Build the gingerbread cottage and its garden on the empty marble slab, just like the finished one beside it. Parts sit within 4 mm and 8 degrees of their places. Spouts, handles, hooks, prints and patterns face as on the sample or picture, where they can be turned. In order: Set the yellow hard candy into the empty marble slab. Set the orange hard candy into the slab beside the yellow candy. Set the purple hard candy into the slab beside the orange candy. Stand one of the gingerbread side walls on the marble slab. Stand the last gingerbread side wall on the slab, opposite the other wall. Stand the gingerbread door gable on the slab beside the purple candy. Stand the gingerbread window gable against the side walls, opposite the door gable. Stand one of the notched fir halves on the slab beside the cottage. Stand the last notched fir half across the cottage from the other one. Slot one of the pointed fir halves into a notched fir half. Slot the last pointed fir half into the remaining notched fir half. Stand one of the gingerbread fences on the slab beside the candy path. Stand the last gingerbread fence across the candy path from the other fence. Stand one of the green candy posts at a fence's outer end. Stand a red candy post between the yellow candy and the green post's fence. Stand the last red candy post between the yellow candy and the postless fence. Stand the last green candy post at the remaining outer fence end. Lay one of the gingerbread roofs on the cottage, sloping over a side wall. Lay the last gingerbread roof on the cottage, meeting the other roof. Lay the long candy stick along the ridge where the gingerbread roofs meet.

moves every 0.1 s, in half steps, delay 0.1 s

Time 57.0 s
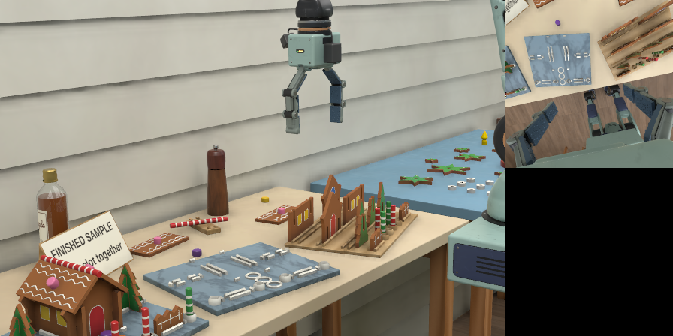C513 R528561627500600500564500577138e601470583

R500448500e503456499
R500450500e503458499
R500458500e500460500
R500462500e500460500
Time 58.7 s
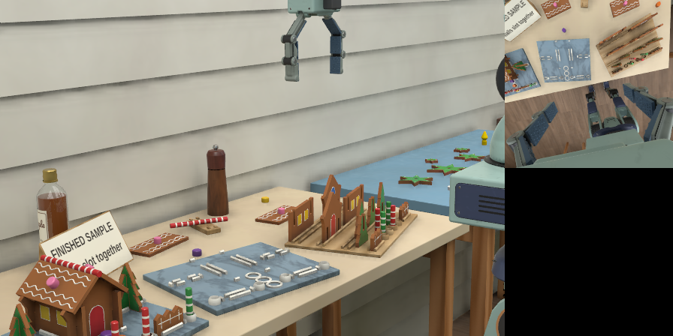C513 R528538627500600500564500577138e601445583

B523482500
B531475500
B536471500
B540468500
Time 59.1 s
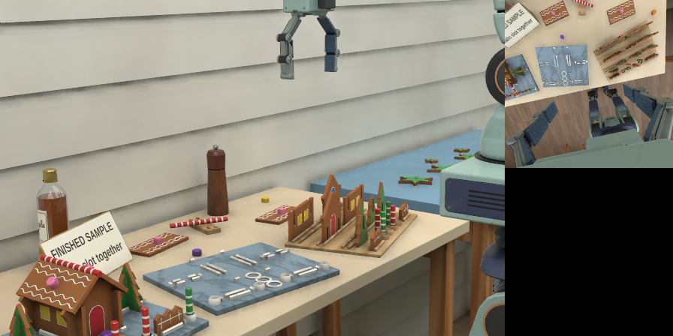C513 R526538638500600500564500577138e598445594

B541467500
B540467500
B537470500
B531475500
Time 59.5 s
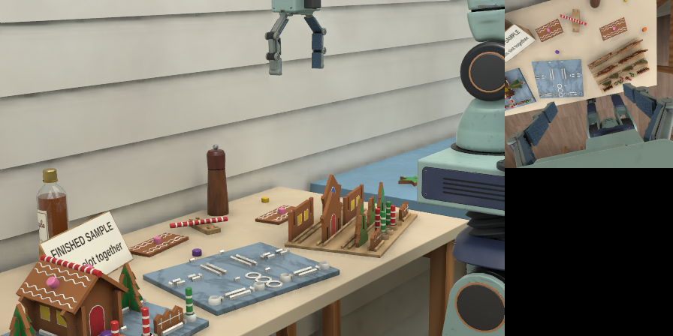C513 R521538661500600500564500577138e594445617

B525481501
B517487501
B508494500
hold
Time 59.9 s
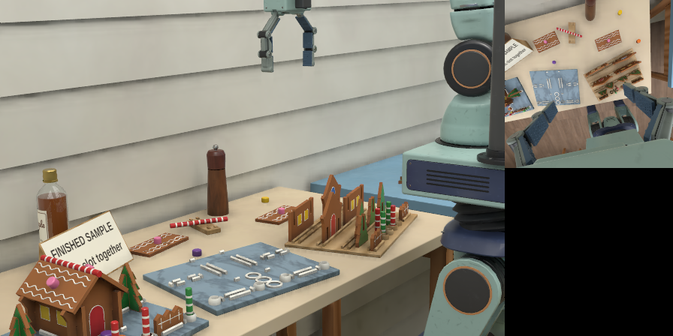C513 R517538675500600499564501577138e590445631

hold
hold
hold
hold
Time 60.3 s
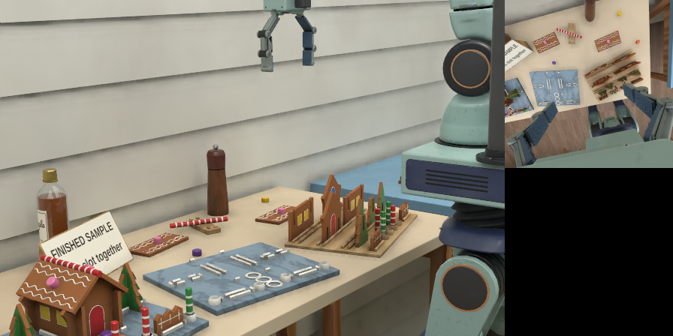C513 R518538675500600500564500577138e590445631

hold
R499500513500500500460
R495502528500500500460
R493522551500500500460
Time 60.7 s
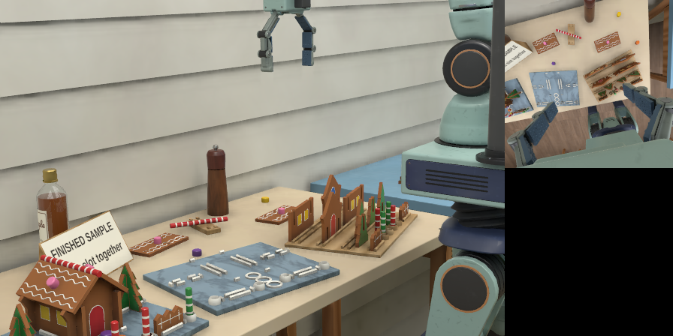C513 R517538677500600500564500577134e590445631

R491544567500500500460
R488558581500500500460
R489562584500500500460
R489562584502500501460
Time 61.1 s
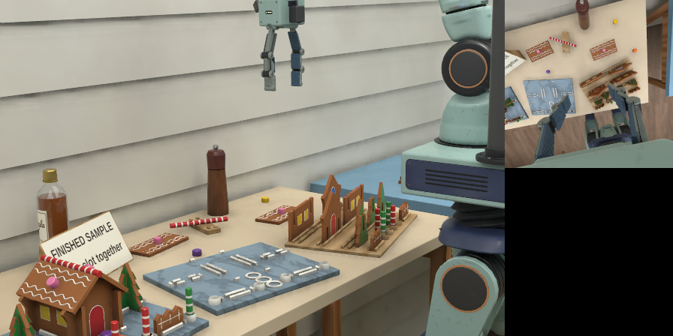C513 R515548692500600499564500577080e581448639

R489560584502500501462
R489560584
R488562586
R488562586
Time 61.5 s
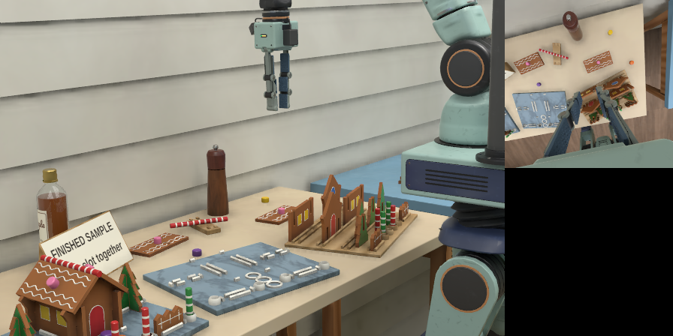C513 R513561710501600499564500577035e570455651

R488562586501500503500
R489562584
R487562583
R487560583
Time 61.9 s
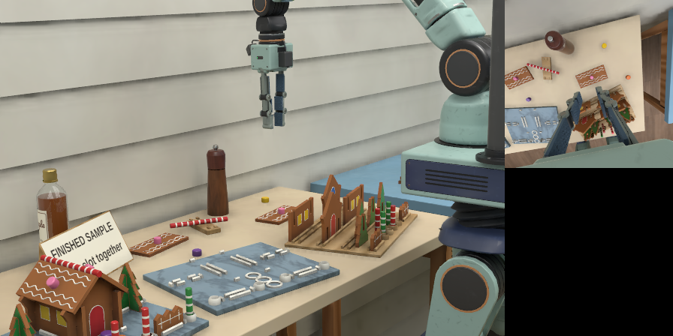C513 R511575729500600499563501577035e561466665

R488562586
R489562584
R488564581
R488572575
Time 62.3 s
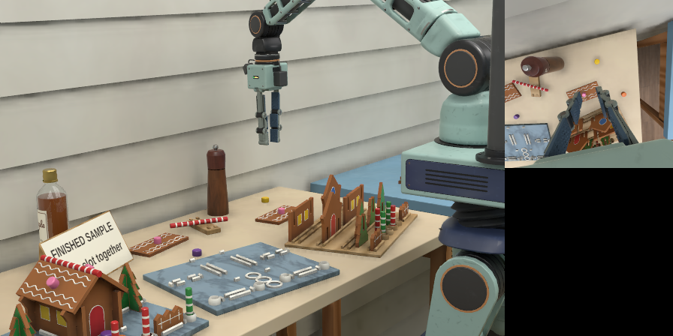C513 R508588747501600499563500577035e555482679

R490580565
R493586551
R496590539
R495578524
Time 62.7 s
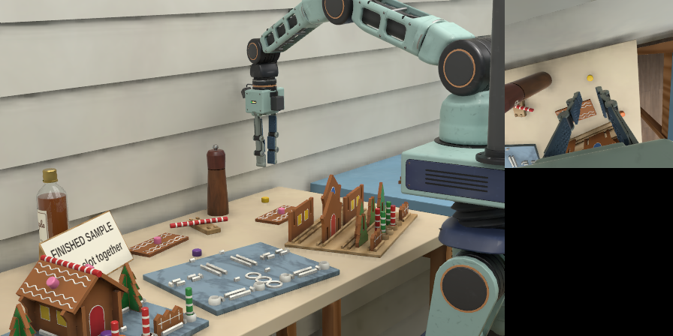C513 R507606760501600499563500577035e552504691

R496562511
R498542506
R499524502
R500510500
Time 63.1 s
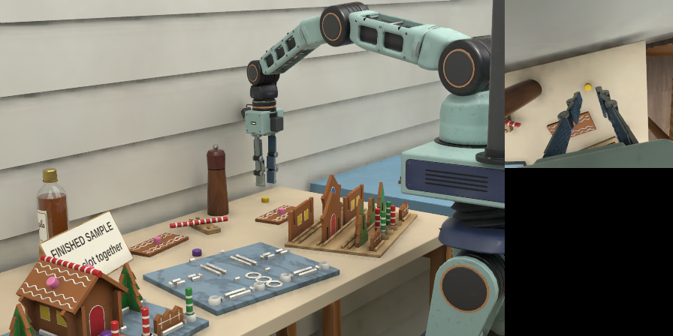C513 R506618762500600500563500578035e551516694

R500504500500502500500
R500500500
hold
hold
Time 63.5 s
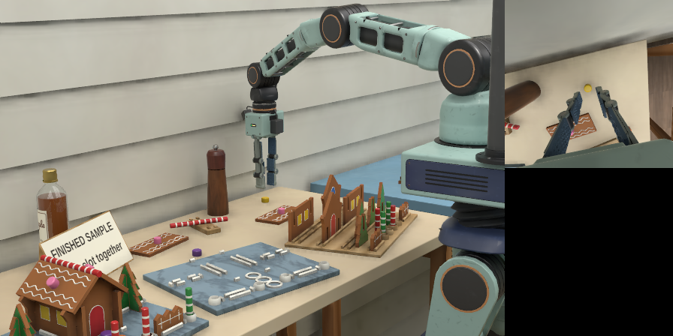C513 R506619762500600500564500577035e551517694

R497512501
R496528500
R496540500
R496540500
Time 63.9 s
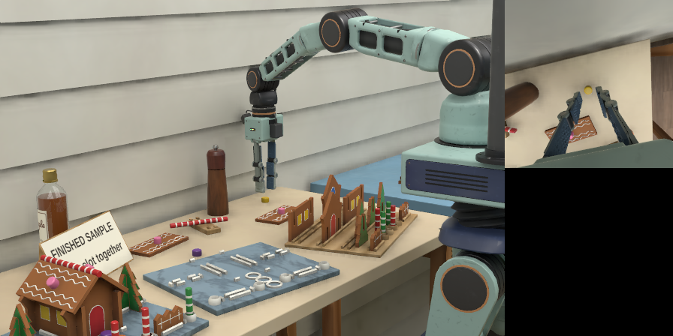C513 R506623763500600500564500577035e550519695

R498530499
R500516500
R500506500
hold
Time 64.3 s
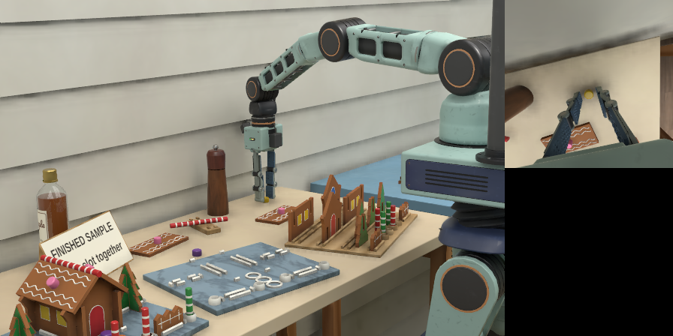C513 R505628763500600500564500577035e550524695

hold
hold
R500498500500500500482
hold
hold
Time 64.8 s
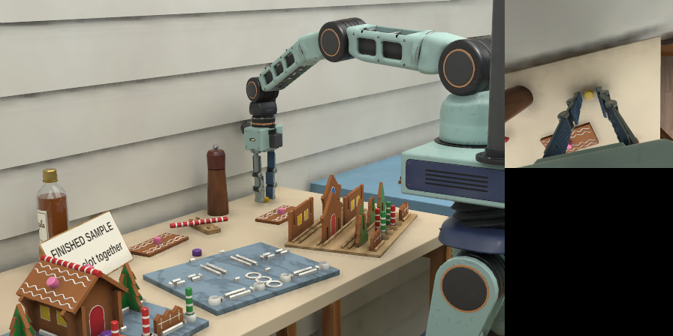C513 R505629762500600500564500577034e550524695

hold
hold
hold
R500482500
R501460498
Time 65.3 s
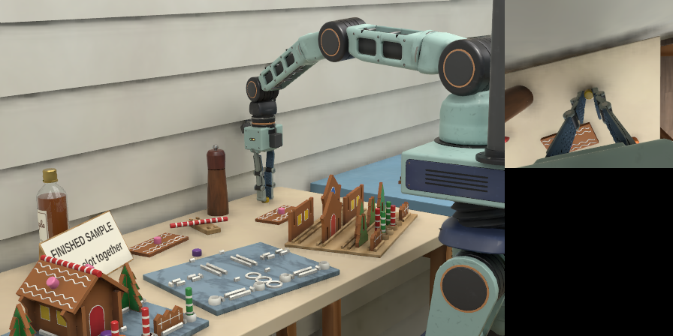C513 R505629762500600500564500577019e550524695

R499436485500498500500
R499426463500494500500
R497440430500486500500
R499468403498480499500
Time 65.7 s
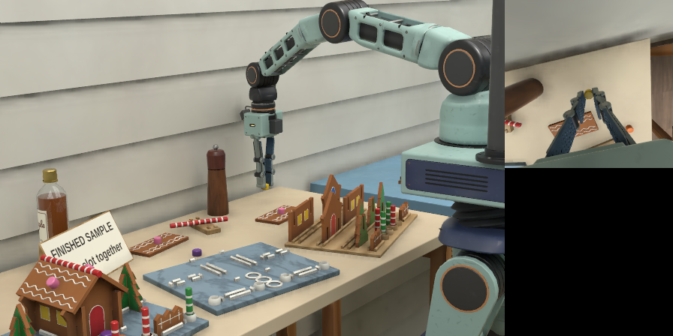C513 R505617759500600500562500578019e550511692

R499488392499478497500
R499496390499478497500
R500500389498478499500
R501502391498480499500
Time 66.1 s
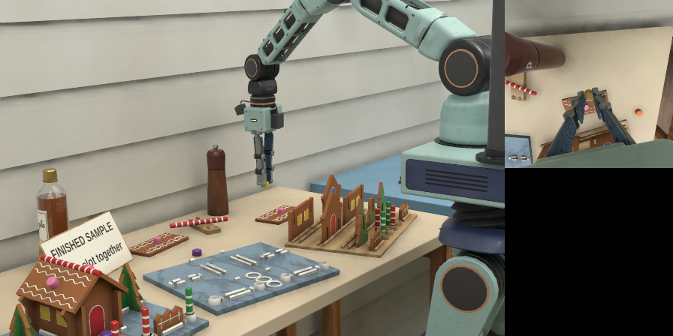C513 R505612737500600500549500587019e550491681

R500500389498480499500
R500500389498478499500
R500500389498478499500
R499500390498478499500
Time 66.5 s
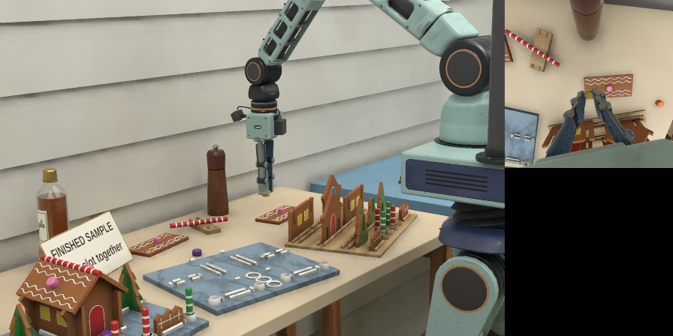C513 R505612713500600500535500594019e550479670

R501498393499480497500
R501500391499480497500
R499500390500480500500
R499500392500478500500
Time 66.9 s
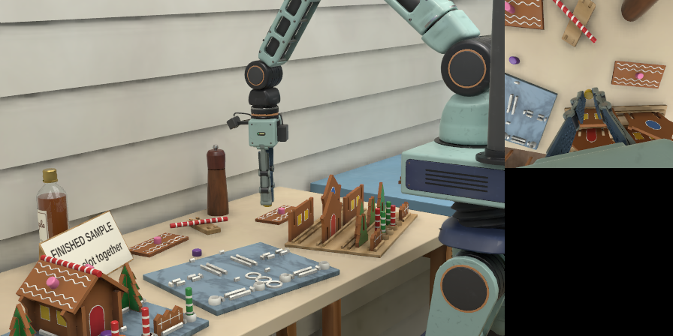C513 R505612689501600500520500598019e549472659

R501498391498478499500
R501500391498480499500
R501500393498480499500
R499500390498478499500
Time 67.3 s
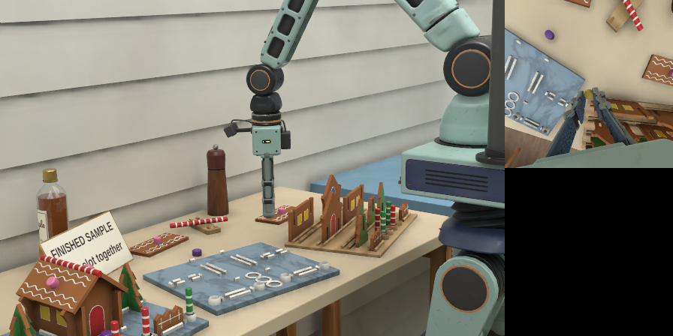C513 R505612665500600500504500600019e548467648

R499500390498480499500
R500500389498480499500
R501498391500478500500
R501498393500478500500
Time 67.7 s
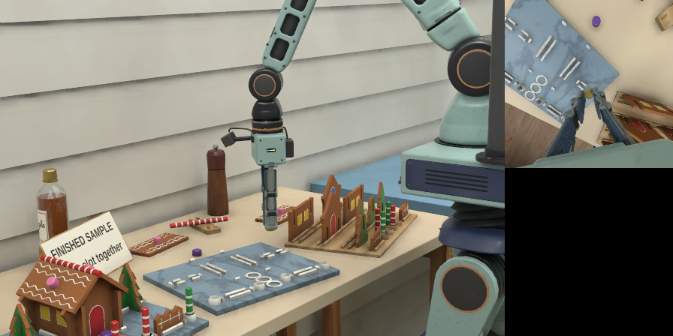C513 R505612641501600500488500599019e547465636

R499500390498480499500
R499502390498480499500
R501502393498478499500
R501508397498480499500
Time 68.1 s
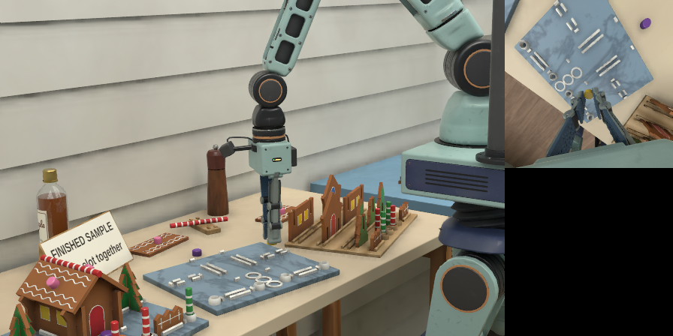C513 R505612618501600500472500596019e546465623

R501526421499486502500
R501540449499490502500
R500536477
R498524493
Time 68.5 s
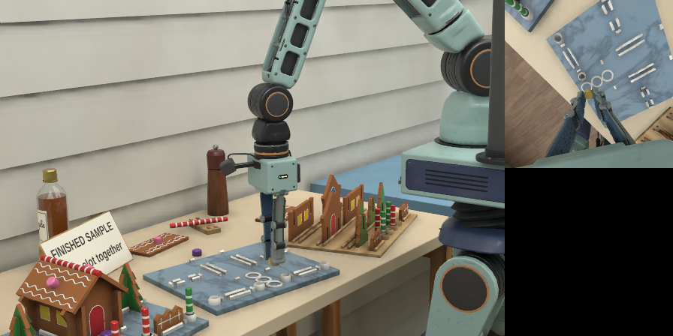C513 R505617600500600500461500592019e543469613

R500514500
hold
hold
R500500500
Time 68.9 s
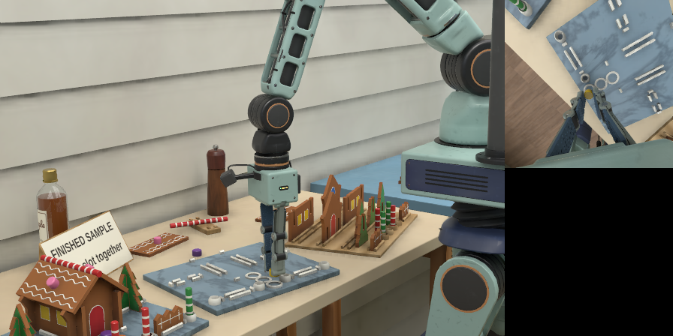C513 R505621599500600500461500592019e540471612

hold
hold
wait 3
R499510502
R499520504502500501500
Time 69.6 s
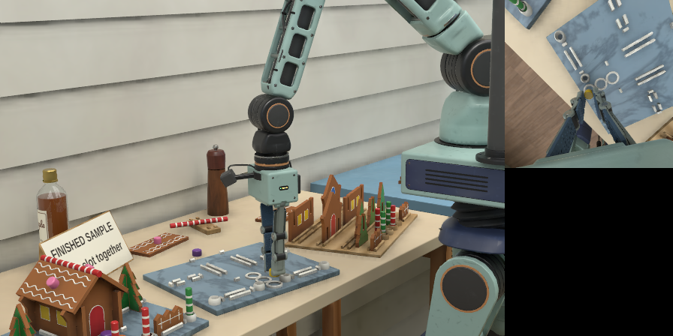C513 R505621599500600500461500592019e540471612

R499522504
R500516500
R500512500
R500510500
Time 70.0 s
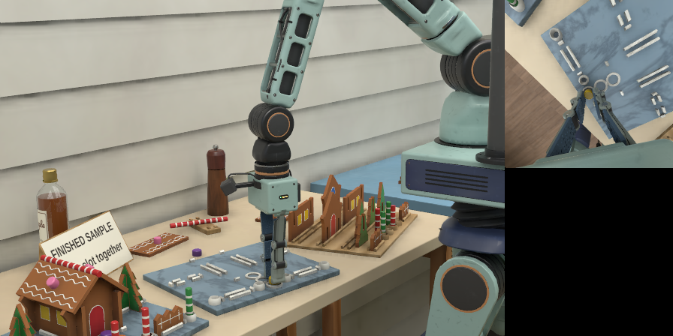C513 R505625600500600501461499592019e538474610

R500508500
hold
hold
R500500500
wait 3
R500500500500500500509
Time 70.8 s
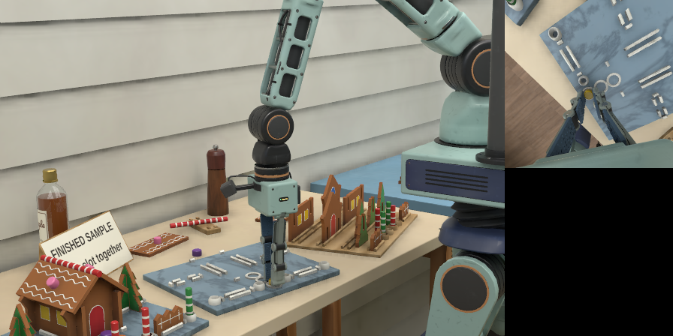C513 R505626600500600501461499592019e537475610

hold
hold
hold
hold
